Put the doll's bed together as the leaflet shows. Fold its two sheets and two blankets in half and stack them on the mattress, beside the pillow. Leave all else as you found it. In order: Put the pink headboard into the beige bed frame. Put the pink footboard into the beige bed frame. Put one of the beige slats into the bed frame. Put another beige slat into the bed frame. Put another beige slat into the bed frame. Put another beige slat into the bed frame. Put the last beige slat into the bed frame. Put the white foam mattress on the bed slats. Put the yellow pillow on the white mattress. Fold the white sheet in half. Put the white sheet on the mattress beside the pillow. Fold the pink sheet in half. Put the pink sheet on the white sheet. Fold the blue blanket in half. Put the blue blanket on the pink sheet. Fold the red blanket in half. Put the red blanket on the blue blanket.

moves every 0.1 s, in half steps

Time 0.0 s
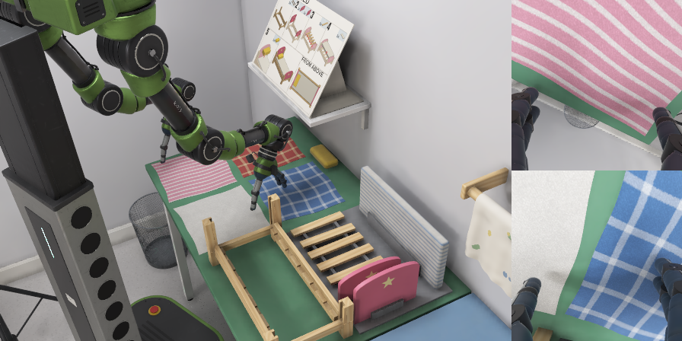C538 R479816625500600500565500576126t500425646i512574647m488574647e438728577 L395817697500600500435500424126t500575645i512426647m488426647e354728649

R499498498t500501500i500499500m500499500 L499498498
Rt500509500i500491500m500491500 L498498501502498499500
R498496501501502497500t500512500i500488500m500488500 L496498501504496499500
R499492504503506495500t500511499i500489499m500489499 L494496506508488499500
R500490506506512492500t500510499i500490499m500490499 L491494511513482500500
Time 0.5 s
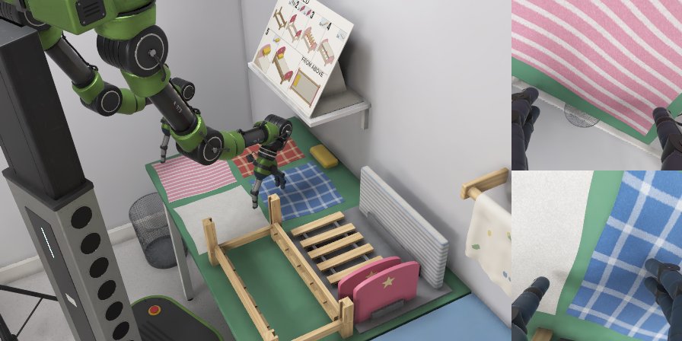C538 R479816625501600500566499575108t500437646i512561647m488561647e437728577 L395816697500600502437502422126t500575645i512426647m488426647e353728648

R501486510507516489500t500511500i500489500m500489500 L489490516517474501500
R499484511508518487500t500512500i500488500m500488500 L486488521520468502500
R500480513508520487500t500512500i500488500m500488500 L485486524521464501500
R500480513508520487500t500504500i500497500m500497500 L483486525523462501500
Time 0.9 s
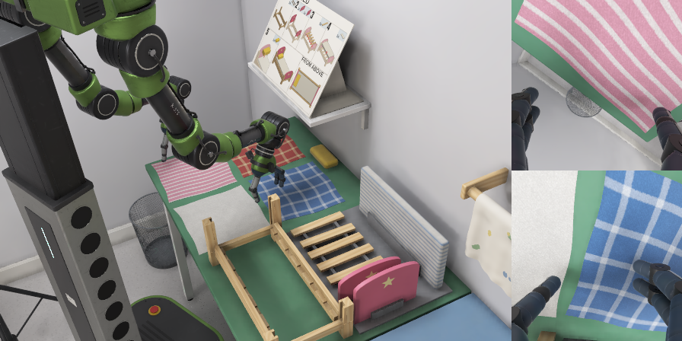C538 R479814627508600504573491568080t500451645i512548647m488548647e435730574 L393815701498599512451510413126t500575645i512426647m488426647e350730646

R500480513508522487500t500513500i500491500m500491500 L482486523523462499500
R500478513508522487500t500503500i500498500m500498500 L482484523523462499500
R499478511509522489500t500511499i500491500m500491500 L481482519521460499500
R499476511511522488500t500498500i500501500m500501500 L481480519520460498500
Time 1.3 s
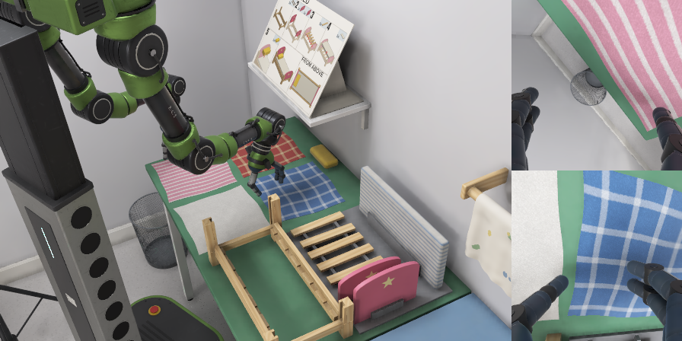C538 R480810629516598507580483558066t500459645i512542647m488542647e432731571 L390812705494597524471522407126t500575645i512426647m488426647e347732642

R497476511511522488500t500497500i500501500m500501500 L478480516518460498500
R495474510511524490500 L479478513518460498500
R495474510510524491500 L478478511516458499500
R494472508510524492500 L478478509516458497500
